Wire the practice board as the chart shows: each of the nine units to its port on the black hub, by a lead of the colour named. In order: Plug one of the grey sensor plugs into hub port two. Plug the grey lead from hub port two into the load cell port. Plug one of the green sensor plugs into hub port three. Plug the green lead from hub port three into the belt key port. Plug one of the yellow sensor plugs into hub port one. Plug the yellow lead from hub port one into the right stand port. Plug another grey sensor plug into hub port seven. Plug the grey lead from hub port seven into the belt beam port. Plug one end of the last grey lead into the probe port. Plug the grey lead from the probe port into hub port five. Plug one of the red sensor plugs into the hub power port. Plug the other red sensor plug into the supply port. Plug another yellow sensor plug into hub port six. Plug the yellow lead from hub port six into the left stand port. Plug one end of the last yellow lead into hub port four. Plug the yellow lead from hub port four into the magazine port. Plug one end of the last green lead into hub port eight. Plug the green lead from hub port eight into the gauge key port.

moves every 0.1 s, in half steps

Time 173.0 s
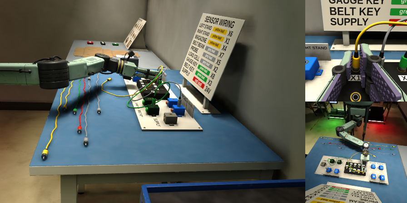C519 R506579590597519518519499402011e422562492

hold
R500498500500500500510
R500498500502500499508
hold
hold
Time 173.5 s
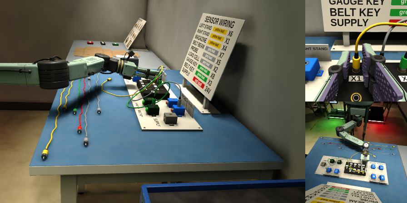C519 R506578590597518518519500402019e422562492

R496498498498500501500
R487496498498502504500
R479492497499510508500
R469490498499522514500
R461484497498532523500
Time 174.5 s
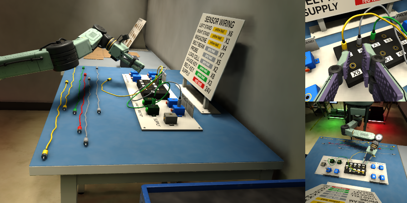C519 R488569588582552476471500404019e424550512

R453458498510544531500e486450573
R452464502512544529500e483458570
R463476503510534523500e483464551
R483486502
R497496500
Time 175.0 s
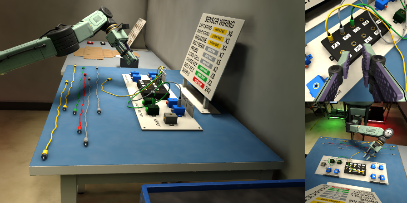C519 R480562588562568460447500415019e420540527

hold
hold
B498503500
B492510500
R498500501 B484519500
B477528500
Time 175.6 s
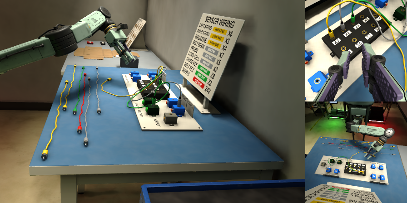C519 R476562591562568460447499415019e417540530

B474532500
B475531500
B479525500
B486516500
B494507500
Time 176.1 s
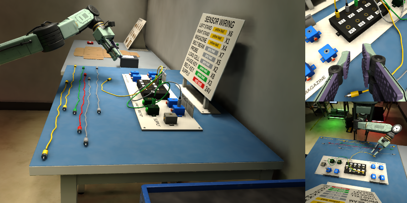C519 R461562603562567460447499415019e402540541

hold
hold
hold
hold
hold
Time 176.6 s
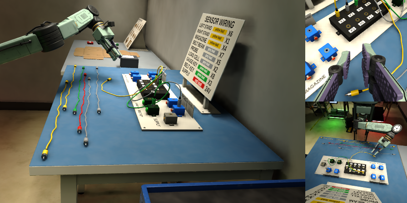C519 R461562603562568460447499415019e402540542

R500500500501502502500
R498502501504510505500e496494514
R495508504508518512500e491486526
R494512505513530518500e486478539
R492514507520540523500e482476547
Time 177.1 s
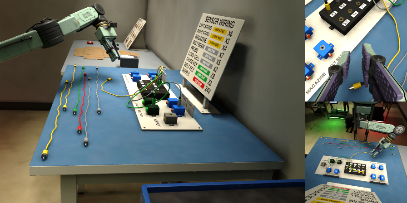C519 R460564604548576456433499426019e400537547

R490516506524544522500e483482544
R485522507525544520500e486490536
R483524504527544519500e494498521
R481522503528544518500e500504500
R480526501531546515500
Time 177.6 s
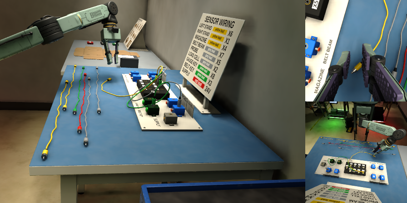C519 R456570605515592465409500459019e398535554

R483526504532544512500
R487526506532544509500
R490528506532544507500
R491530505532544504500
R489530502534544503500
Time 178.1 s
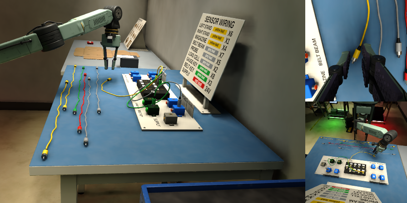C519 R453577607500600491400500500019e402540543

R490526501536544498500
R493522498533544495500
R495516497527538495500e497506423
R497512497520528496500e477460443
R500506497513516497500e476452466
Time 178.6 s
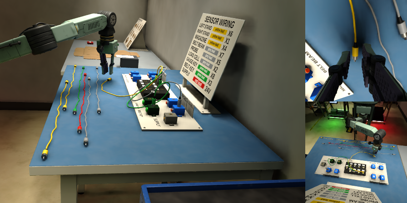C519 R451582606506599515406501533019e401540523

hold
hold
hold
hold
hold
R500516500501500502500
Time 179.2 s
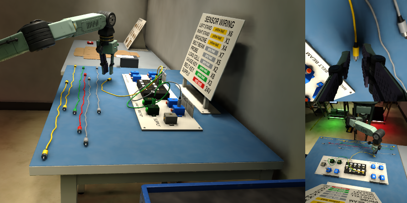C519 R451582606506599516406500533019e400537521

R500530500
R502538499e502506493
R500532500e499500496
R499524498e500498497
R499516498e500500497
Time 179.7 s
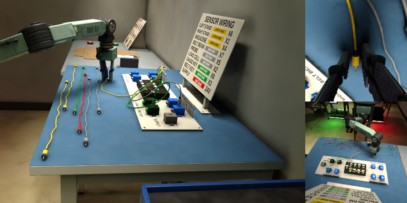C519 R451589606505599516406500533019e400538520

R500508500
hold
hold
hold
R500502500500500500481
hold
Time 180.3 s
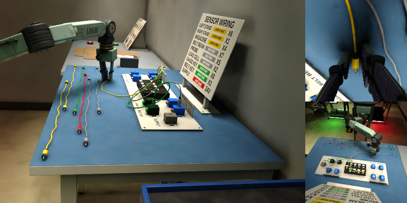C519 R451591606505599516406499533016e400538520

hold
hold
hold
hold
R502498499
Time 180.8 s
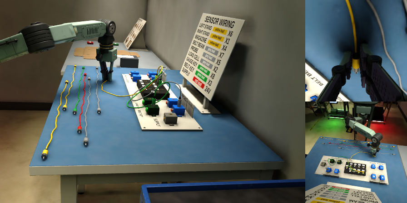C519 R451591606505599516406499533012e400538520

R500490500498498501500
R501480502496494501500
R503468503489486502500
R503456503481476503500
R507446505474466504500
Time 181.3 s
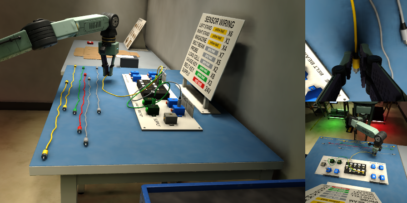C519 R452583606501600507402500520012e400536527

R511442506471460504500
R508442501467458502500
R502444493467458499500
R497448484468458496500
R496454480468458493500
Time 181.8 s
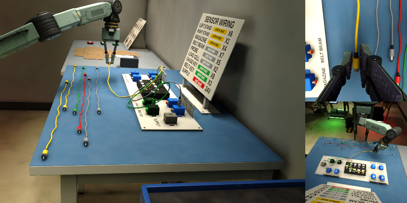C519 R453568605503598479402499481012e397531548

R501458480469458492500
R511460485470458489500
R523462490470460486500
R533464495471460485500
R543466500473458484500e493496517
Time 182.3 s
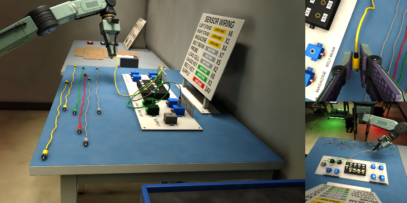C519 R458558602526587459416499446012e393526554

R552468508476458481500e496502511
R563472515476456478500e498502510
R571474521478456474500e498500507
R577478528481456474500e505510503
R584486533482458473500e517528498
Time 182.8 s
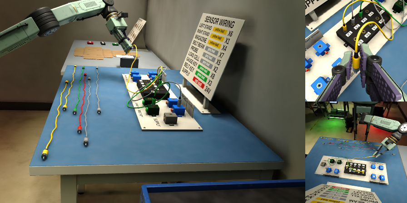C519 R476550606558570459443499418012e393527558

R595500540485456471500e530546492
R600516543487456469500e535560486
R594532538490456469500e538558467
R577544528494458468500
R557554517495456467500
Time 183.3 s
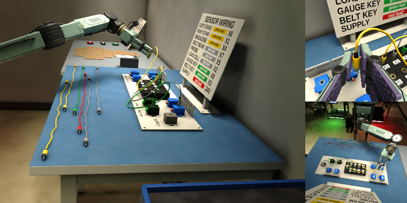C519 R499557615586547479477499403012e401540553

R541560507497454469500
R528556499499454469500
R521548497502456469500
R514536498505464475500
R509528498504472480500
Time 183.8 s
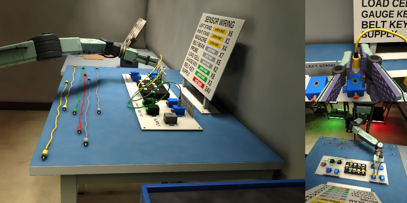C519 R506569616597522513513499401012e405548529

R504514499502484490500
hold
R500500500501498502500
hold
R500500500
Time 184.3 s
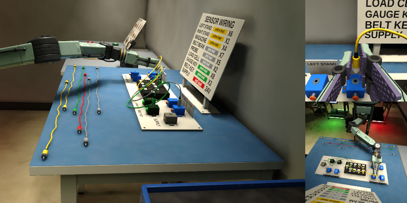C519 R506570615596519518518500402012e405550525

R498502501
R500512503499500498500
R501520502499498498500
R501524502500498497500
R500524500
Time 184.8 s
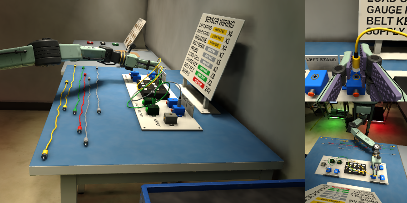C519 R506574616597518519519499402012e406552524

R500522500
R500518500
R500516500
R500520500
R500524500
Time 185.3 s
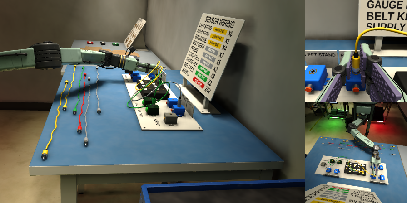C519 R506577616597516519519499402012e406555524

R500526500
R500526500
hold
hold
hold
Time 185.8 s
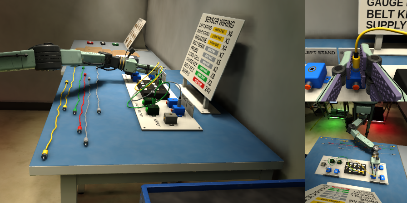C519 R506579616597516519519499402012e407556524

R501506502e498488504
R501500502
R501498502
R500498500
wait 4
R500496500
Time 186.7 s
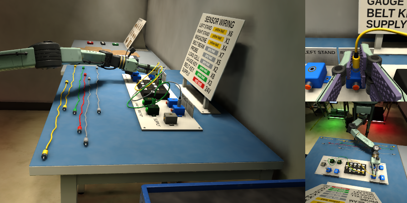C519 R506579616597518519519499402012e406554524

hold
hold
R500496500500500500510
R500496500500500500508
hold
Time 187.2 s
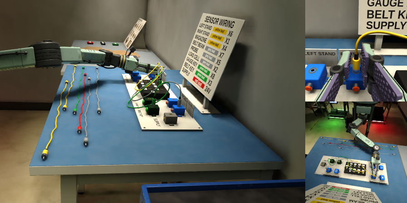C519 R506578616597518519519499402020e406554524

hold
R490502498498500501500
R474494494498498504500
R454482489498496513500
R439472484494492524500
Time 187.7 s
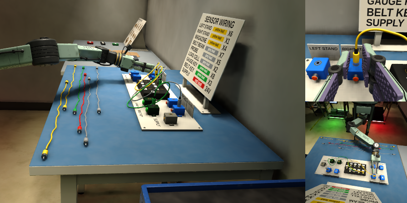C519 R499576614595525521522499402020e405551521

R422454480492486536500e468436448
R411436476488484545500e473462444
R412434457484480548500e481496438
R428452425482478550500e477498433
R444468398481476548500e470490431
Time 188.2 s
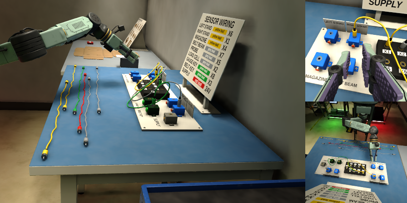C519 R478562601573562529538499407020e398543504

R457482386480476547500e470492441
R468494383478474545500e478500453
R474500378476470542500
R476504378475468538500
R479508375475464535500
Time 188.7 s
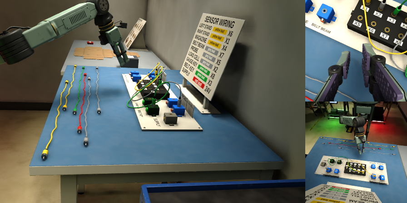C519 R469561569537589527561499421020e391542492

R481510377475460532500
R482512375475458527500
R482512378474456522500
R482516378473454518500
R479518375475452514500
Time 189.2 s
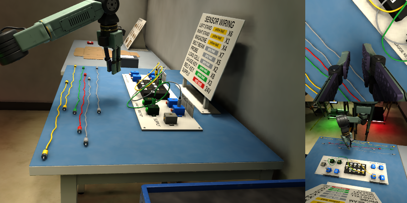C519 R464564537509598515588499452020e389542487

R479520375476452512500
R481526379475452511500
R481534379475450508500e470498465
R483544401476450505500e462488465
R487554432476452502500e468494469
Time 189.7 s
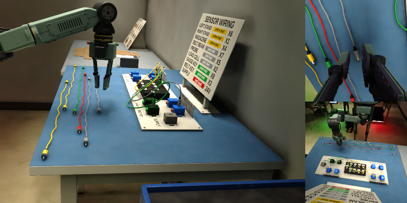C519 R459573508500600495600500495020e381542478

R491558465477454501500
R497552487482462500500
R499534498487474498500
hold
R500502500
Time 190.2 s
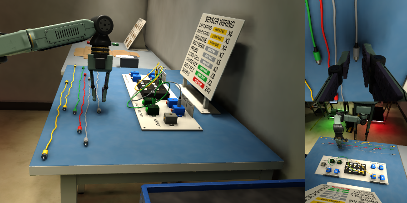C519 R458582505503599484598500519020e378544474

hold
hold
hold
R500514500
R500530500498502501500
R500536500
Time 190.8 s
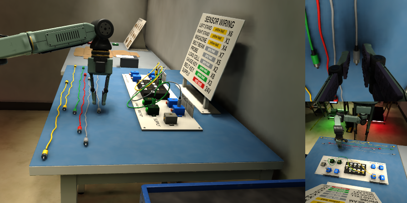C519 R458586505502599483598501518020e379545474

R501530502
R500524500
R500516500
R500508500
hold
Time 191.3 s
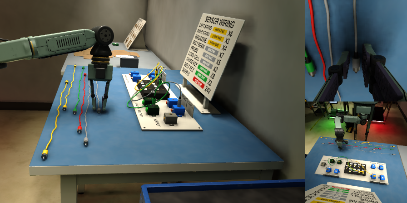C519 R458591505503599483598501518020e379548473

hold
R500500500500500500480
hold
hold
hold
hold
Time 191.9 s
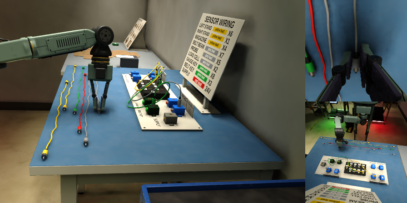C519 R458591505502599483598501518012e379548473

hold
R500498500
R500486500502502499500
R500472500503506500500
R501454502508516501500
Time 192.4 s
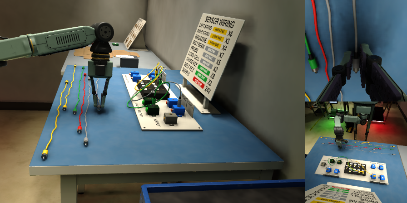C519 R458587505502599485599500515011e379546473

R504442505515528503500
R510432518521538500500
R519428534523544499500
R526436552524546498500
R528446560526546496500
